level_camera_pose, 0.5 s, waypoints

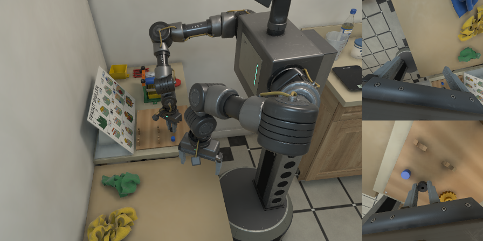R -104 1024 983, 0 100 0, -77 0 64, 24. L 21 745 544, 0 100 0, -92 0 40, 110. Base. Camera 1059, -4 70 71, 100 6 0
R474756496500600500423500564024 L505686386500600500408500540110 B500500500

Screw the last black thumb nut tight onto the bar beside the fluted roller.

R468724530500600500418500557000
